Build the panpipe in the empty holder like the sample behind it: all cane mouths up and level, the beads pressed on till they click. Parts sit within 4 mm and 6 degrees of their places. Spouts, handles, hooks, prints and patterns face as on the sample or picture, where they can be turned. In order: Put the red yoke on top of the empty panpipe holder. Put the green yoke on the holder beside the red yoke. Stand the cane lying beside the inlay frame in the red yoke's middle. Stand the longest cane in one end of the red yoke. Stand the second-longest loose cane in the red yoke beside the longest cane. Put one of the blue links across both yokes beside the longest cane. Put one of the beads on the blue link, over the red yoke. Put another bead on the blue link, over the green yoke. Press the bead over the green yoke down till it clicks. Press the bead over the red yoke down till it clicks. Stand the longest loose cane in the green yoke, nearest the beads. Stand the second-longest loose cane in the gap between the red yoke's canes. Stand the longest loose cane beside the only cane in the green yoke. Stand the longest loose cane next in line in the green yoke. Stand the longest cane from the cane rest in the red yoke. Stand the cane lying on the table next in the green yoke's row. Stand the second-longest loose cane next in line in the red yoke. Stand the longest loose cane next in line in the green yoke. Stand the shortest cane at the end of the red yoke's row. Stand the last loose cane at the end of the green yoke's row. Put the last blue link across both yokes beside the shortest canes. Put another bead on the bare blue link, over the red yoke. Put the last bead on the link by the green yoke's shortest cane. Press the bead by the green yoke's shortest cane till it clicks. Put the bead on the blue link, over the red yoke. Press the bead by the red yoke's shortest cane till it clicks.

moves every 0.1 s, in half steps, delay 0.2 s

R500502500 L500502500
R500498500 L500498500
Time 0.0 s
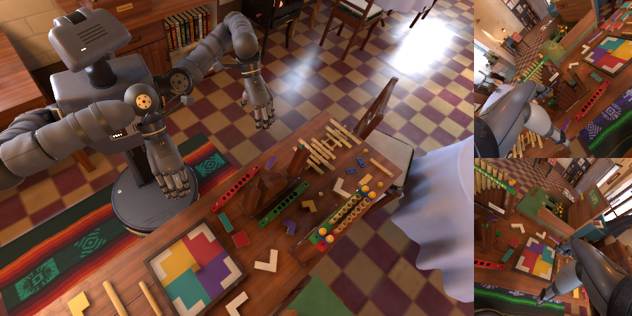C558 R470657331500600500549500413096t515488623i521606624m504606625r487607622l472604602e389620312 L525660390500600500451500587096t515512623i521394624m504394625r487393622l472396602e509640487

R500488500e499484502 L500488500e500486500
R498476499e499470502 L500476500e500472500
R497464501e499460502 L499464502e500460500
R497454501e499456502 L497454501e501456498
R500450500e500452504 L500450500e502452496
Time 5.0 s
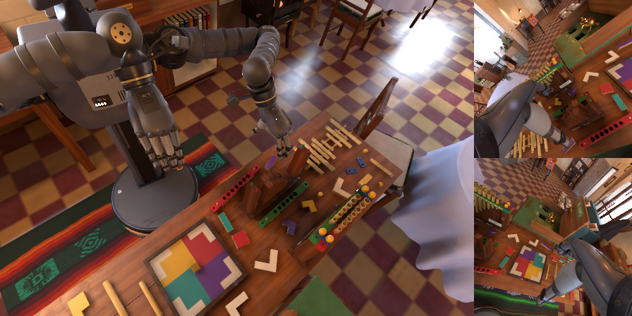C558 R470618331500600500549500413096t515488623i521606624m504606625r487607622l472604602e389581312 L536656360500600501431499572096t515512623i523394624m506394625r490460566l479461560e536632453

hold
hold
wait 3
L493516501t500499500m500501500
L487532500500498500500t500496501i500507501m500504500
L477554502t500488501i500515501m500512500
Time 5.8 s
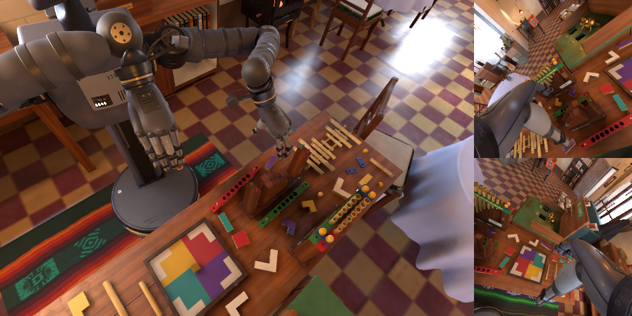C558 R470618331500600500549500413096t515488623i521606624m504606625r487607622l472604602e389581312 L536656360500600500431500572096t515512623i523394624m506394625r490460566l479461560e536632453

L466574502499496502500t500485501i500514501m500512500
L459592503t500488500i501511500m500512500
L454600503500496500500t500489500i501511500m500512500
L455604506500496500500t500487500i500510500m500512500
L458604505500496500500t500489500i500505500m500512500e500528485
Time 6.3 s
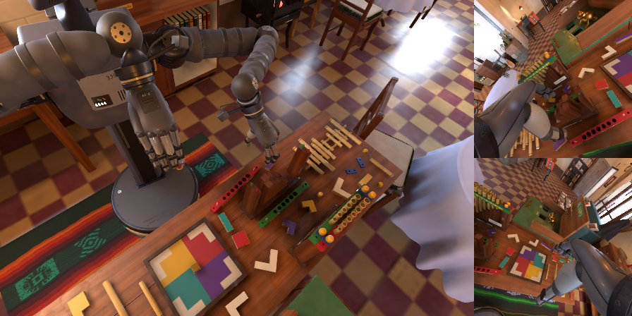C558 R470618331500600500549500413096t515488623i521606624m504606625r487607622l472604602e389581312 L529672360500600500429500571072t515497624i523411626m506408625r490460566l479461560e536634455

L465608504t500496500i500505500m500505500e501528483
L475608502500498500500t500497500i500504500m500504500e499538484
L487612500t500496499m500503499e497542488
L493612501t501479496i499510498m500511497r500500498l500499498
L497604501t500496500i500503500m500503500r500500499l500499500
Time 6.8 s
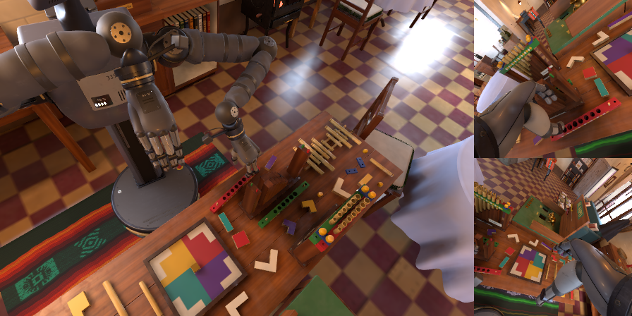C558 R470618331500600500549500413096t515488623i521606624m504606625r487607622l472604602e389581312 L519700361500600500427500569048t515485625i524422626m506422625r490460566l479461560e536643452

L499592502t500505501i500498500m500497501r500500501
L500570500r500500501l500500501
L498544499
L500522500
hold
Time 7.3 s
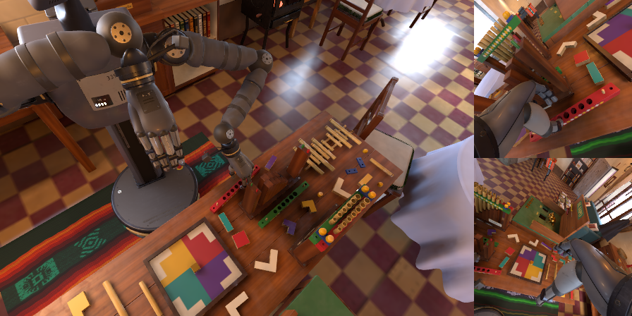C558 R470618331500600500549500413096t515488623i521606624m504606625r487607622l472604602e389582312 L518725362500600500427499569041t515481624i524425625m506424625r490460566l479460560e534653449

hold
hold
L500508500
L499516502
L499530502498500499500
L499540502t500495500i500504500m500504500
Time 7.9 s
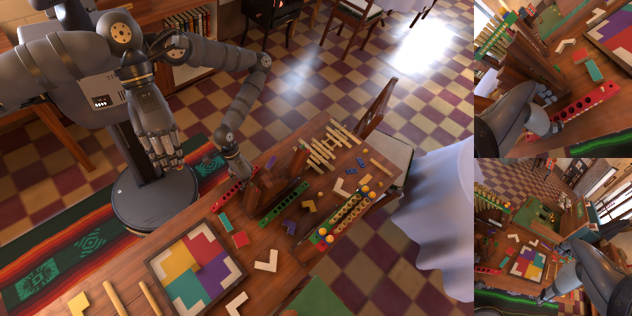C558 R470618331500600500549500413096t515488623i521606624m504606625r487607622l472604602e389582312 L518728362500600500427500568043t515482624i524424625m506423625r490460566l478460560e533655448

L497542501t500494500i500505500m500505500
L498536499
L500526500t500496500i500505500m500505500
L500514500t500496500i500504500m500505500
Lt500496500i500505500m500505500
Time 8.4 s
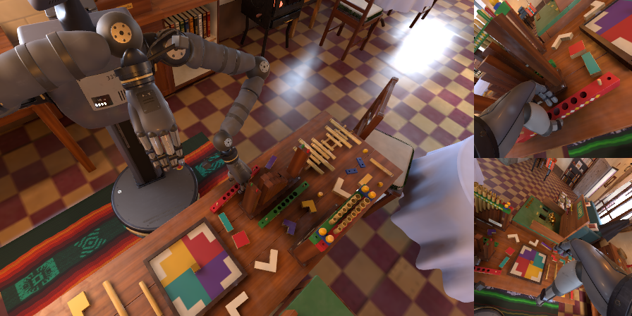C558 R470618331500600500549500413096t515488623i521606624m504606625r487607622l472604602e389582312 L518737362500600500427500568034t515477624i524428625m506428625r490460566l478460560e532659447

L500504500t500496500i500505500m500505500
Lt500496500i500505500m500505500
Lt499500500i500501500m501500500
Lt500493498i500502499m500502499r500500499l501500499
Lt501485496i499506498m500505498r500500497l501500497
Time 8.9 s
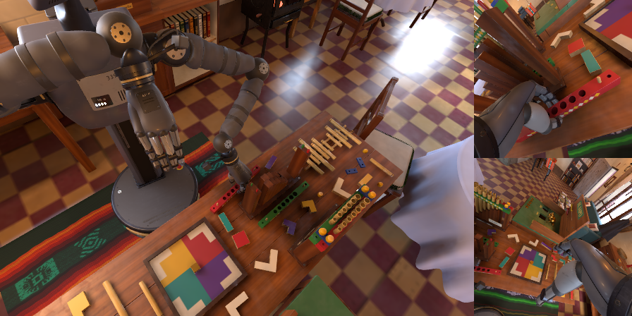C558 R470618331500600500549500413096t515488623i521606624m504606625r487607622l472604602e389582312 L518738362500600499427501568024t515474625i524435626m507434625r490460566l478460560e532660447

Lt502481494i499508498m499508497
Li499509498r500500497l500500497
Lt502482495m499509497r500500497
L500494500i499510497r500500497l500500498
L500486500r500500497l501499498
L500468500r500500497l501499498e508478502
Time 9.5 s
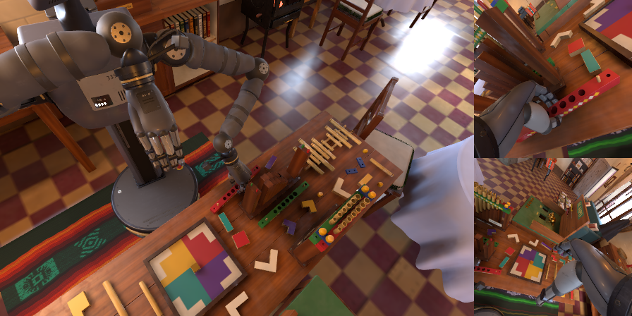C558 R470618331500600500549500413096t515488623i521606624m504606625r487607622l472604602e389582312 L518738362500600499427500568021t515471624i524435626m506435625r490460561l479460556e532660447

L498450499e511468505
L500430500r500499498l500500498
L500414500
L502402501
L504394500r499499499l500499499
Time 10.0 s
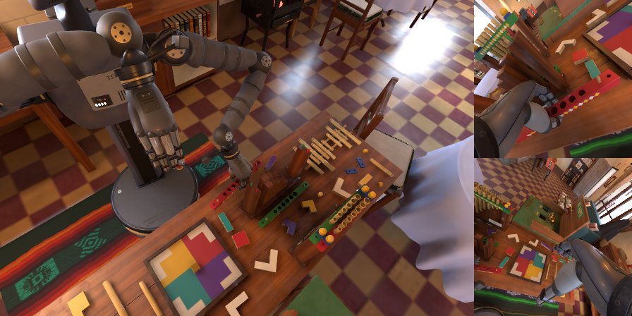C558 R470618331500600500549500413096t515488623i521606624m504606625r487607622l472604602e389581312 L518725362500600499427501568021t515471624i524435625m506435625r491459558l479459552e534654449

L512394499
L519396498
L535402496500504500500r500499499
L549408494500506500500
L565416493500506500500
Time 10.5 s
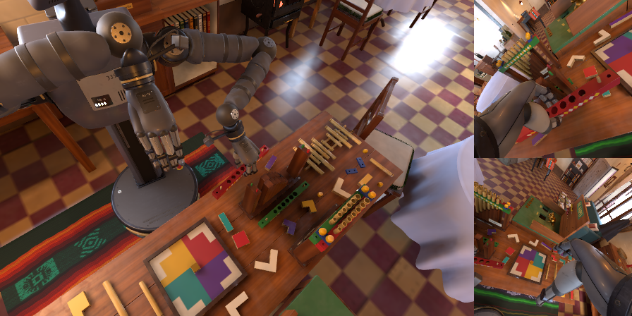C558 R470618331500600500549500413096t515488623i521606624m504606625r487607622l472604602e389581312 L521697362500600499427501569021t515471624i524435625m506435625r490458557l478459551e535642453

L577428492500506500500
L590448491500508500500
L595470491500508500500
L592496492500508500500
L580516493500508500500
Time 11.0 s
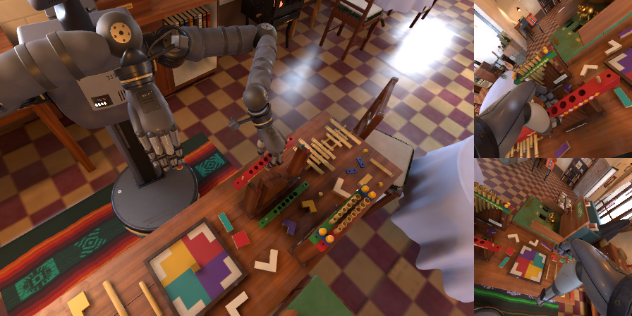C558 R470618331500600500549500413096t515488623i521606624m504606625r487607622l472604602e389581312 L541678359500600500432500573021t515471624i524435625m506435625r490458556l478458551e535633458

L558524494500506500500
L535522496
L513514500
hold
hold
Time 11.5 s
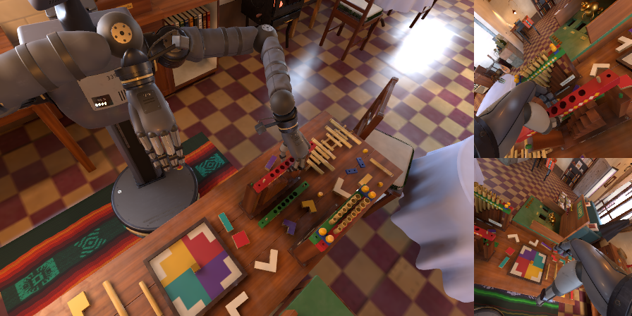C558 R470618331500600500549500413096t515488623i521606624m504606625r487607622l472604602e389581312 L557681358499600500436500577021t515471624i524435625m506435625r490458556l478458551e535634457

hold
hold
L498504499498502499500
L497506501
hold
hold
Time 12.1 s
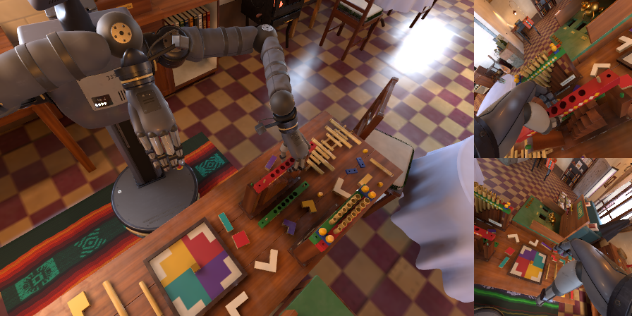C558 R470618331500600500549500413096t515488623i521606624m504606625r487607622l472604602e389581312 L557682358500600499436500577021t515471624i524435625m506435625r490458556l478458551e535634458

hold
L497504501
hold
L499506502
L500508500
L500512500
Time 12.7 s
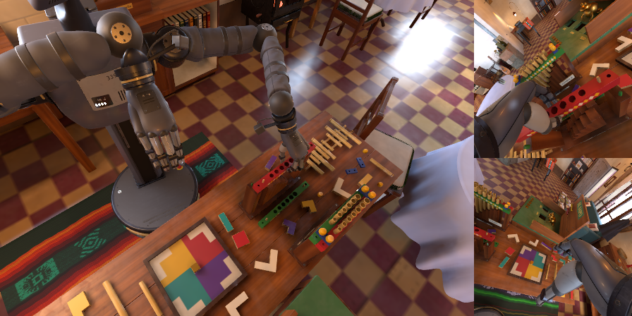C558 R470618331500600500549500413096t515488623i521606624m504606625r487607622l472604602e389581312 L557683358500600499436501577021t515471624i524435625m506435625r490458556l478458551e535634458

L500514500
L500516500
L498518499
L498514499
L500510500
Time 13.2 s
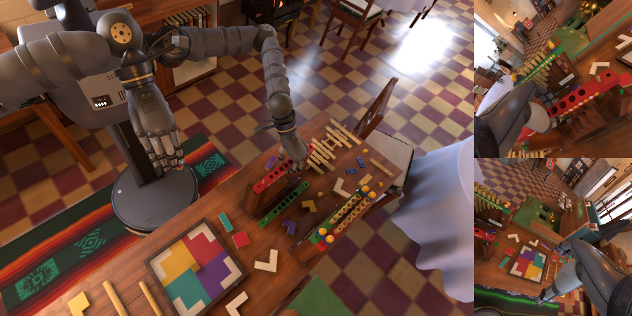C558 R470618331500600500549500413096t515488623i521606624m504606625r487607622l472604602e389581312 L557685358500600499436501577021t515471624i524435625m506435625r490458556l478458551e535634458

hold
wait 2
Lt501491498i499505499m500505499
Lt499500500i500501500m500501500
Lt500501500i500498500m500498500
Lt500502500i500497500m500497500
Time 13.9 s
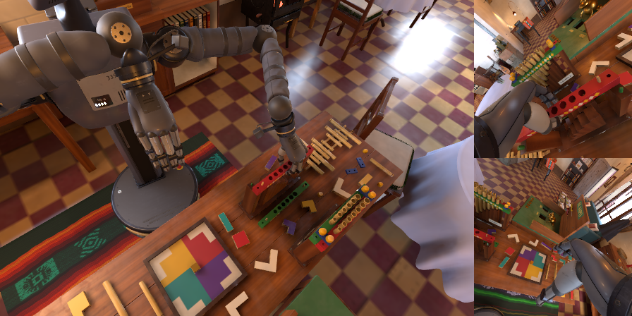C558 R470618331500600500549500413096t515488623i521606624m504606625r487607622l472604602e389581312 L557687358500600499436501577023t515473625i524435626m506435626r490458556l478458551e535634458

L499504502t500503500i500496500m500496500
Lt500504500i500496500m500496500r500501502l500501501
Li500497500r500503503l500501504
Lm500498500r500501506l500501503
Lr500500504l501501505
Lr500500503
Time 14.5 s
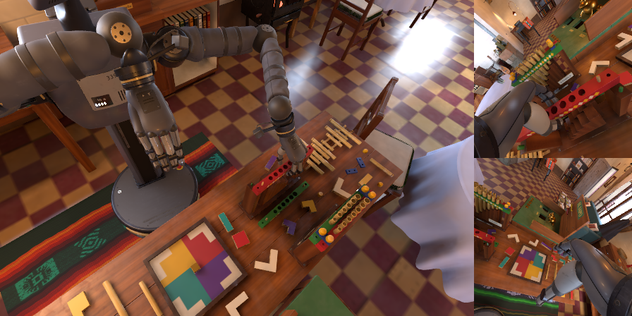C558 R470618331500600500549500413096t515488623i521606624m504606625r487607622l472604602e389581312 L557688358500600499436501577033t515477625i524429626m506429626r490460559l478460554e535634458

Lr500500502l500501504
Lr500500502l500500502
Lr500500502l500500502
Lr500500502
Lr500500502
L498498499
L498492499
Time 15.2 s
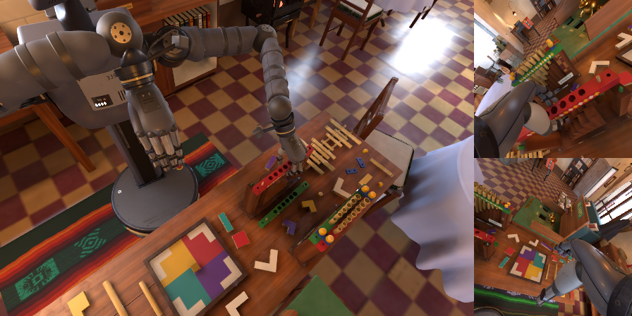C558 R470618331500600500549500413096t515488623i521606624m504606625r487607622l472604602e389581312 L557687358500600499436501577034t515478625i524429626m506429626r490460565l478461559e535634458

L496482503
L494472508500504500500
L485462522500510500500
L475456539500518500500
L465456556500526500500
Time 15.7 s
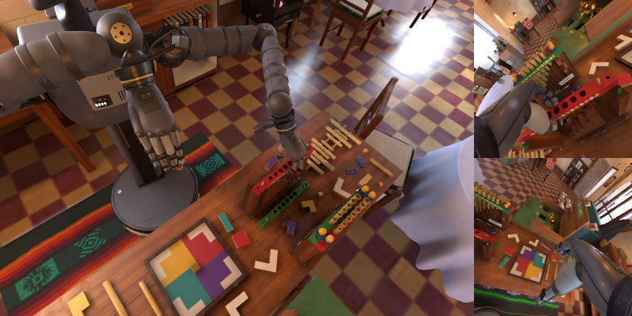C558 R470618331500600500549500413096t515488623i521606624m504606625r487607622l472604602e389581312 L556684359500600499437501578034t515478625i524429626m506429626r490460566l479461560e534633459

L455458567500532500500e455436572
L450460574500534500500e444438578
L449460576499536502500e436446576
L449460576501536503500e432450570
L449460576502536501500e428460564
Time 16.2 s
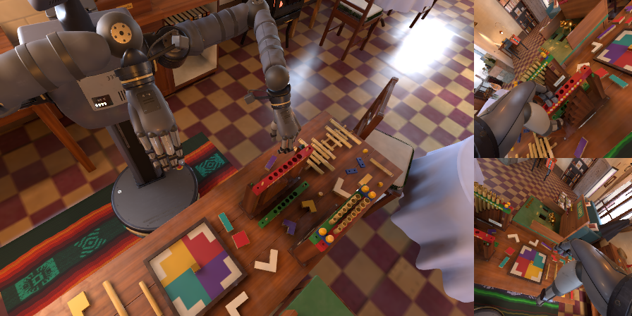C558 R470618331500600500549500413096t515488623i521606624m504606625r487607622l472604602e389582312 L547672374501600499457501590034t515478625i524429626m506429626r490460566l479461560e525619476

L451460577502536501500e427476561
L451460577502538501500
L453462573502536501500
L456468566501532503500
L466476550501526503500
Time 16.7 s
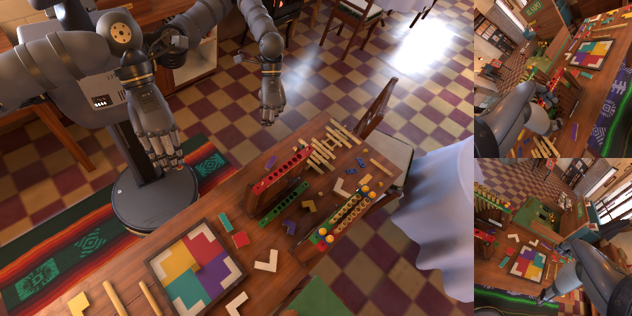C558 R470618331500600500549500413096t515488623i521606624m504606625r487607622l472604602e389581312 L534661394501600500489501599034t515478625i524429626m506429626r490460566l479461560e506610493

L478484534502518501500
L487492518502510501500
L494498508
L499502502
hold
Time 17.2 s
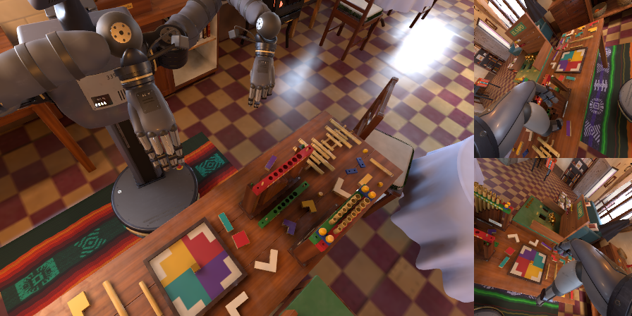C558 R470618331500600500549500413096t515488623i521606624m504606625r487607622l472604602e389581312 L526654406501600500509500600034t515478625i524429626m506429626r490460566l479461560e496612500

hold
B500500498
B500500493
B501500486
R498502499 B502500478
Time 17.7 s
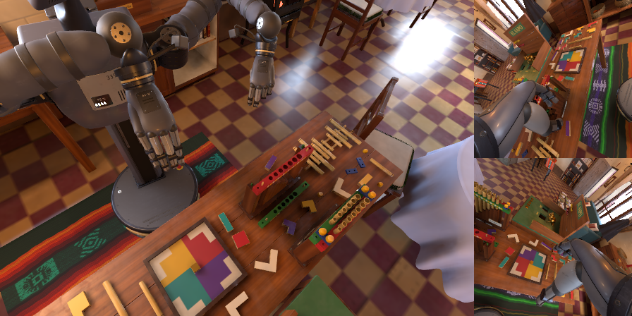C558 R470618331500600500548500412096t515488623i521606624m504606625r487607622l472604602e388581312 L526654406500600500510500600034t515478625i524429626m506429626r490460566l479461560e496612500

B502500470
R497502496 B502500463
L499502497 B502500456
B503500450
B504500444
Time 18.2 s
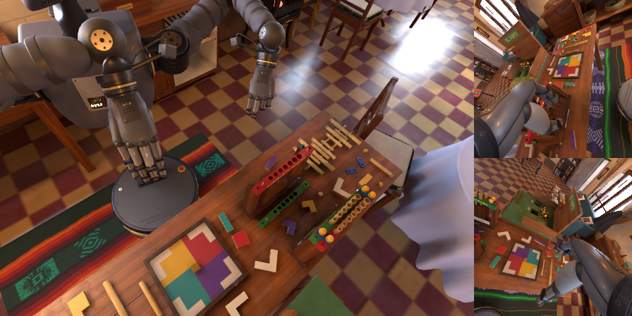C558 R461618323500600500539500408096t515488623i521606624m504606625r487607622l472604602e379581313 L525654392500600500520500598034t515478625i524429626m506429626r490460566l479461560e503612491

B504500439
R499504497 L499502497 B504500433
B504500428
B505500425
B505500422
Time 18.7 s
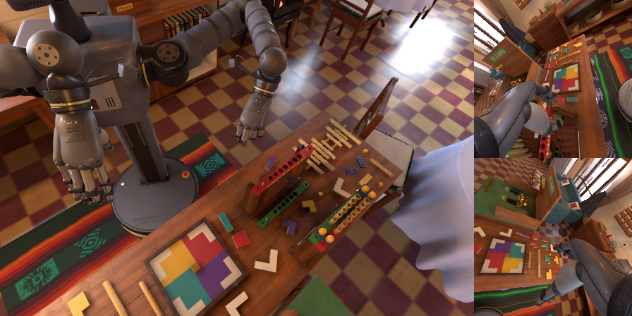C558 R440618310500600500518500402096t515488623i521606624m504606625r487607622l472604602e359581317 L517654363500600500541500591034t515478625i524429626m506429626r490460566l479461560e518612465

R498502499 L498502499 B505500418
B505500416
B505500415
B505500414
B505499413
